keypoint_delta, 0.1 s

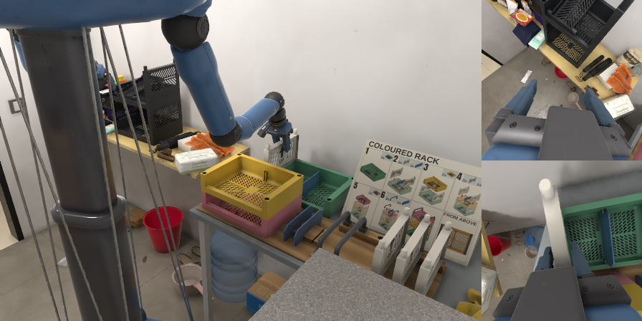R 170 659 1445, 22 94 27, 77 0 -63, 37. L -588 452 1606, 5 76 64, 100 0 -8, 94. Base. Camera 1624, 0 45 89, 100 0 0

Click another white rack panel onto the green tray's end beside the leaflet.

R500486500500501500500501500 L500500500 B500500500
